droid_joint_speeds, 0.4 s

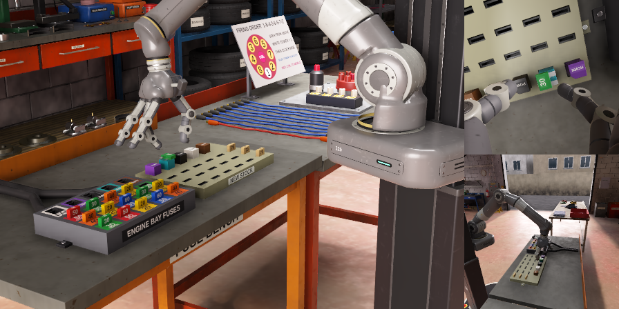R joints 67 43 -4 84 -14 73 -97, 273 -549 75, -1 16 -99, 100 4 0, 58, tips 0 -48 176, 30 121 160, 0 33 178, -30 125 157. Torso joints 773. Base. Camera 1146 989 563, -55 -79 -29, -82 58 -2

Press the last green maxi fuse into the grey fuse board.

[0.00, 0.03, -0.11, -0.04, 0.21, 0.08, 0.48, 0.76, 0.000, 0.025, -0.006, 0.000, -0.004, 0.002, 0.000, -0.038, -0.011, 0.000, -0.007, 0.006, 0.000, 0.000, 0.000, 0.000]
